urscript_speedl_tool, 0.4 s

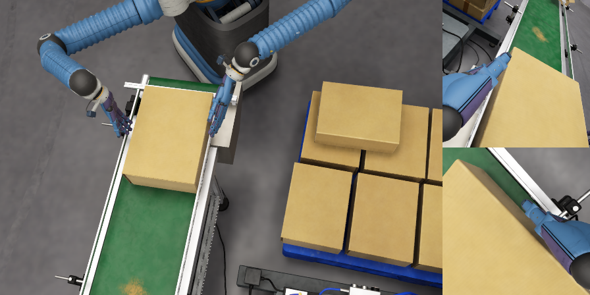R -426 1449 705, 89 41 -19, -42 91 1, 31, tips 62 120 83, 27 161 111, 4 172 118, -19 162 112. L -226 1436 764, -92 39 -1, -19 -42 89, 31, tips 62 -120 84, 27 -161 111, 4 -172 118, -18 -163 112. Camera 2343, -9 92 37, 100 10 0

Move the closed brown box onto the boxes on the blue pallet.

speedl(in_tool([0.007, 0.008, 0.015, 0.00, 0.00, 0.00]), a=5) # right
rq_move(187) # right
set_thumb([0.000, 0.000, 0.000]) # right
set_index([0.000, 0.000, 0.000]) # right
set_middle([0.000, 0.000, 0.000]) # right
set_ring([0.000, 0.000, 0.000]) # right
speedl(in_tool([-0.027, -0.065, 0.082, 0.18, 0.31, -0.45]), a=5) # left
rq_move(187) # left
set_thumb([0.000, 0.000, 0.000]) # left
set_index([0.000, 0.000, 0.000]) # left
set_middle([0.000, 0.000, 0.000]) # left
set_ring([0.000, 0.000, 0.000]) # left
